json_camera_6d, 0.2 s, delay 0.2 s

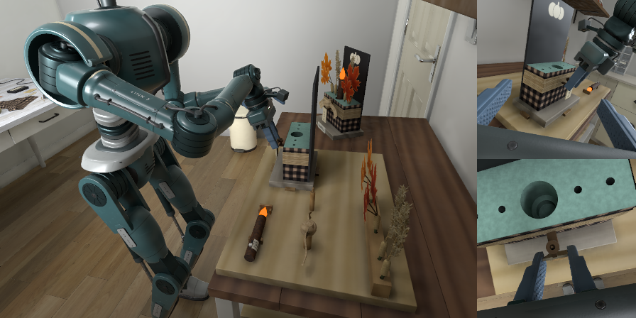R 111 -52 924, 43 83 36, -28 50 -82, 28. L 99 -192 1072, 34 45 -83, -94 23 -26, 110. Base. Camera 545, -7 -86 -50
{"right": {"position": [0.111, -0.052, 0.924], "rotation": [0.859, -0.247, -0.449, -0.282, 0.504, -0.816], "gripper": 0.028}, "left": {"position": [0.099, -0.192, 1.072], "rotation": [-0.076, -0.863, -0.500, -0.939, 0.230, -0.255], "gripper": 0.110}, "base": [0.000, 0.000, 0.000]}

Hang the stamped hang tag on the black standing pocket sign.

{"right": {"position": [0.112, -0.043, 0.929], "rotation": [0.858, -0.248, -0.449, -0.282, 0.504, -0.816], "gripper": 0.025}, "left": {"position": [0.099, -0.192, 1.072], "rotation": [-0.076, -0.863, -0.500, -0.939, 0.230, -0.255], "gripper": 0.110}, "base": [0.000, 0.000, 0.000]}
